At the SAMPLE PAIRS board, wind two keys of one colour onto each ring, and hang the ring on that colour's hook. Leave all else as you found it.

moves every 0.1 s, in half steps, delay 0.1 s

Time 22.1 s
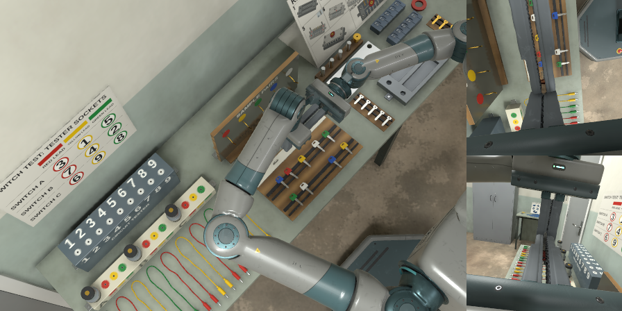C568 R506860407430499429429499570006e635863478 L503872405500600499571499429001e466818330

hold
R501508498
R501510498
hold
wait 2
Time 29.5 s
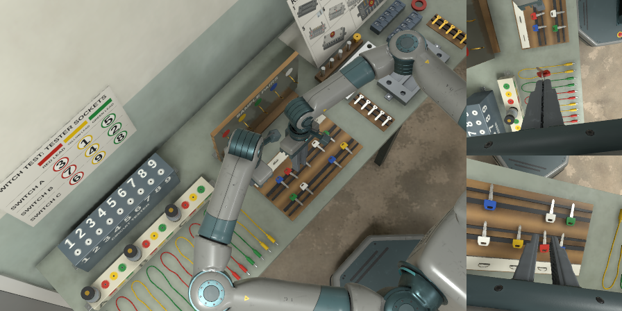C568 R512929409501599484435488425020e585849461 L478871380500600500571500429001e458821300

R485528490535484505500
R492516494522490503500
hold
hold
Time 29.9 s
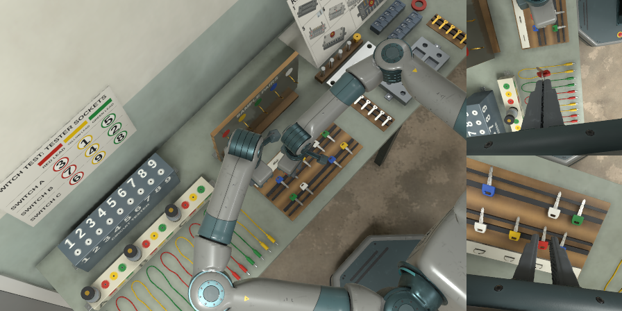C568 R510933408500600500441500419020e578847455 L478871380500600500571500429001e458821300

hold
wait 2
R504498501 L504498501
R504500501
hold
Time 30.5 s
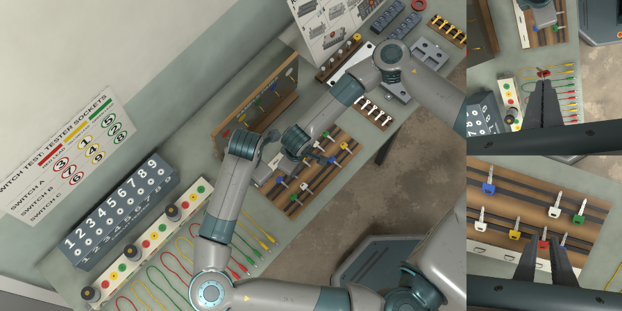C568 R510933408499600500441500419020e578847455 L478871380500600500571500429001e458821300

hold
L504496501
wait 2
R501514498500502500500
R501530498500504500500
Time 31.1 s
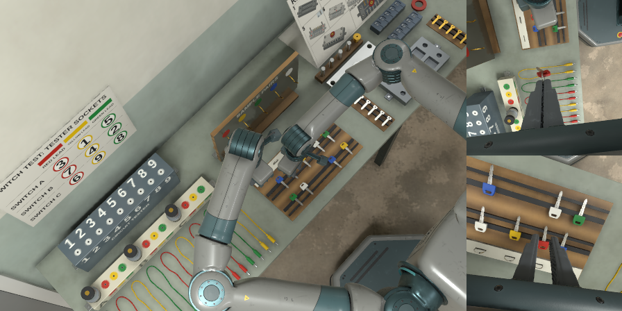C568 R510934408500600500441500419020e578847455 L478870380500600500571500429001e458821300

R501548496
R499554497500504500500
R501550498
R503538499
